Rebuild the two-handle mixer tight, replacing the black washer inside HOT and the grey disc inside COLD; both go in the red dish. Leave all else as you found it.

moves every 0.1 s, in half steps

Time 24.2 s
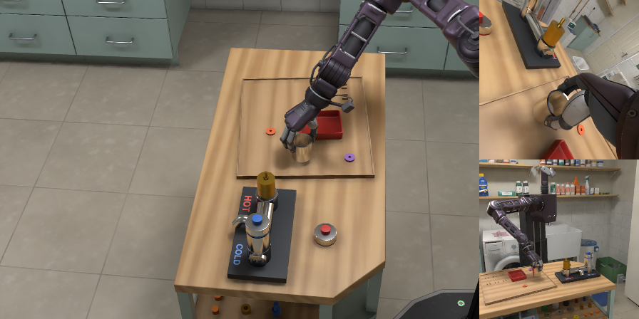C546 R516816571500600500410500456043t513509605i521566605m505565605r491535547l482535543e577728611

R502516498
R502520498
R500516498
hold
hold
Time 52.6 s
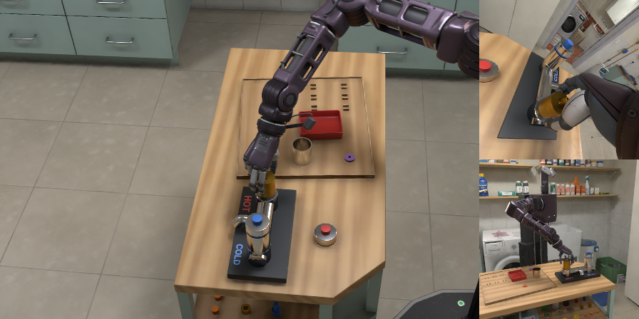C546 R494805532500600501449501414050t512508604i520571606m505571606r492534555l482533549e546727590

R504498498498554498500
R504500499500554500500
R500498498500556502500
R500498498502566502500t501500500
R500498498502590500500
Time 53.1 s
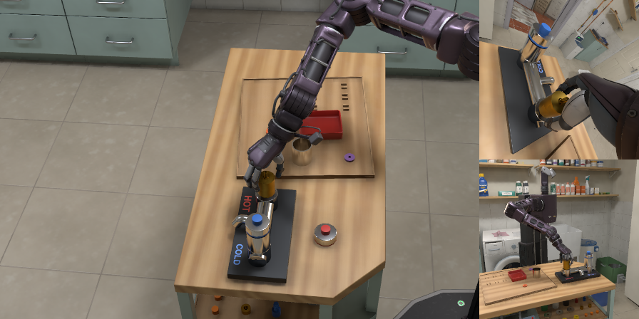C546 R494805532501600500412501452050t512508604i520571606m505571606r492534555l482533550e548729591

R500498498500610500500
R498498498500622502500
R500500498500622502500e453518431
R501502496500614500500e445486414
R503502496502610500500e438446391
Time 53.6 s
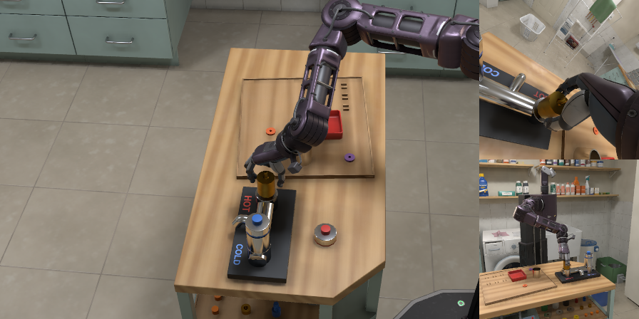C546 R494805531501600499411501545050t513508604i520571606m505571606r492534555l482533550e539733579

R502500500504614499500
R500494502504616499500e455430371
R500494502502582500500e477452412
R500494500500540500500
R502496502500510500500
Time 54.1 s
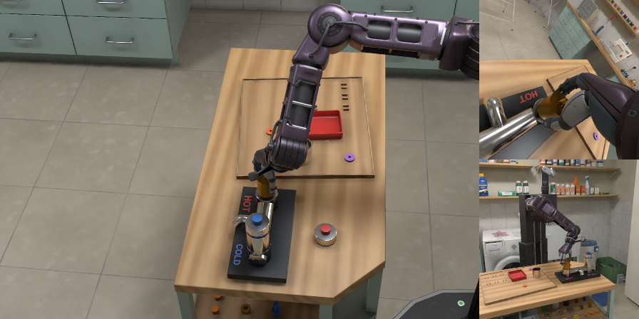C546 R494805531500600500464500593050t513508604i520571606m505571606r492534555l482533550e530720556

hold
hold
hold
hold
R501500496
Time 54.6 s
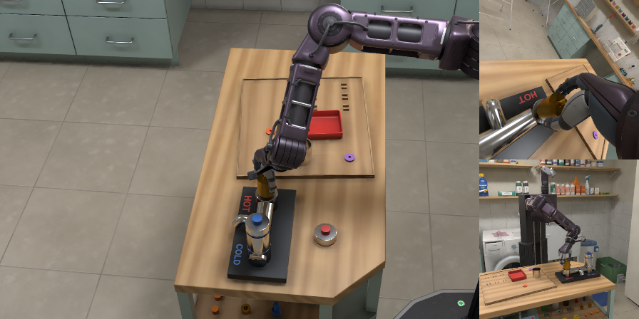C546 R494805532500600500464500593050t513508604i520571606m505571606r492534555l482533550e530720555

hold
hold
hold
Rt500506500i500496499m500495499
Re499494494
Ri500495500m500495500
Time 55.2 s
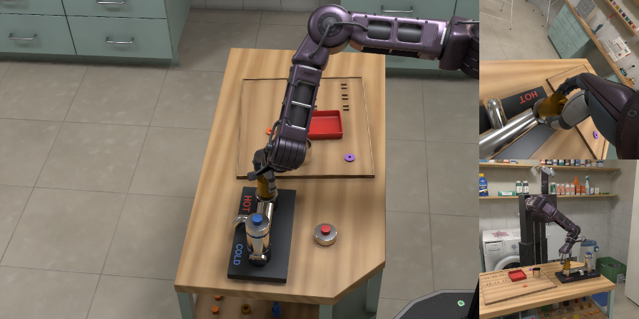C546 R493805531500600500464500593043t513511604i520568605m505568605r492534555l482533550e530720555

R502498498t500504500i500495500m500495500
Rt500504500m500495500
Ri500495500m500495500
Rt500502500i500499500m500499500
Rt500509499i500497500m500496499r500500499l500500499
Rt501517497i499494499m500494498r500500497l500500498
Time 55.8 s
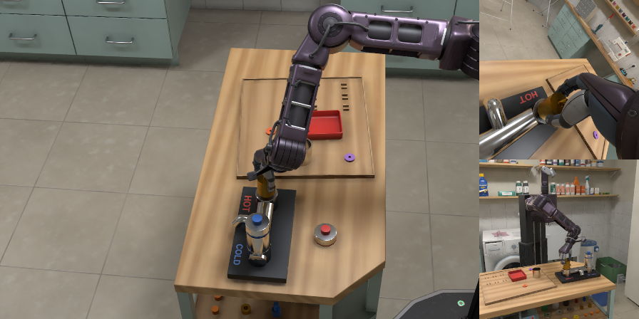C546 R493805531500600500464500593037t513514605i520564605m505563605r492534555l482533549e530720554

Rt501519496i499492498m500492497
R502498500500478500500t501519496i499490498m500490497l501500498
R500498500500434500500r500500498l501500498
R500500500500396500500r500500498
R502500498500378500500t502519496r500500498l500500498e534516607
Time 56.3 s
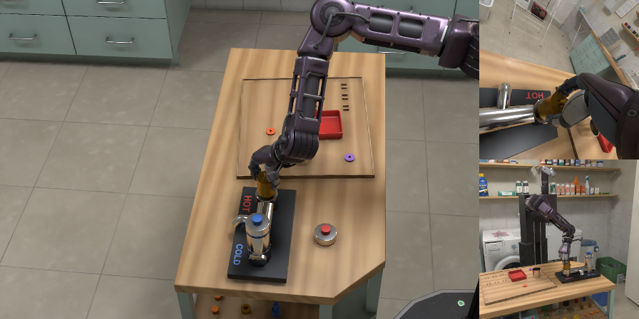C546 R493805531501600500425500566035t512515604i520563605m505562605r492534551l483533546e531718561

R502500498498374500500e551548635
R502500498498376500500r500500498l500500498e564562635
R502500498498378500500
R502500498500376502500
R504500498500390502500r500501498l500501499e534504548
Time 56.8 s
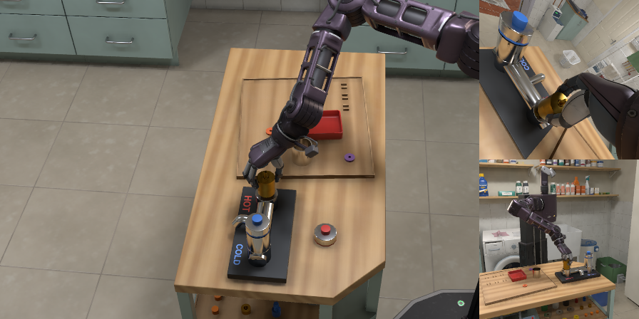C546 R493805531501600501405501467035t513515604i520563605m505562605r492534549l482533544e544726587

R504500498498416500500
R504500498498442500500
R504500498498454500500
R504500498500456500500e488476483
R502500498500458500500t501518496m500491498r499501499l500501499e495492493
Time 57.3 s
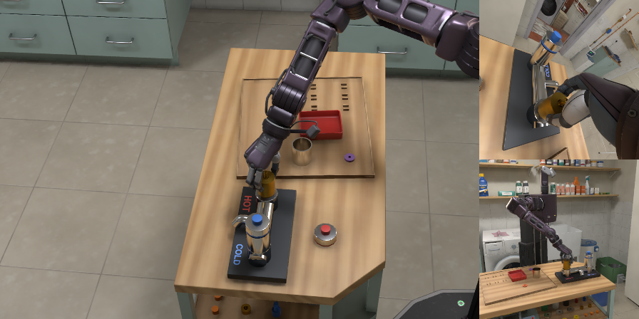C546 R493805531500600500432500427035t513515604i520563605m505563605r492535548l482534543e545722588

R502500498502454500500
R502500498500446500500
R504500498500440500500
R504500498498440500500
R504500498500428500500
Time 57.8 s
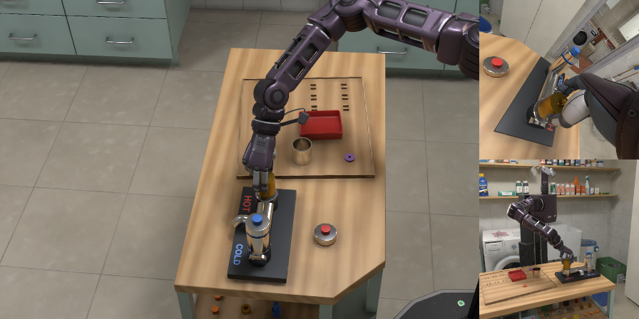C546 R493805531500600500471500404035t513515604i520563605m505562605r491535547l482535542e545730588

R504500498500404500500
R504500498500384500500
R504500498500376500500e447528404
R506500497500394500500
R506500497500440500500
